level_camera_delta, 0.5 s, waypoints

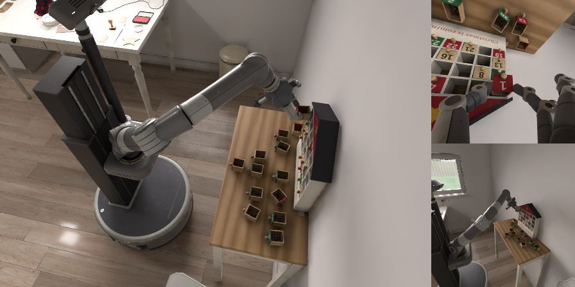R 306 781 719, 66 75 6, -4 -4 100, 40, tips 0 -33 176, 30 109 169, 0 30 178, -30 109 169. Base. Camera 1050, 0 81 58, 100 1 0

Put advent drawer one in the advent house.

R519501494499507500486t500504499i500501500m500494499r500500500 B500500500
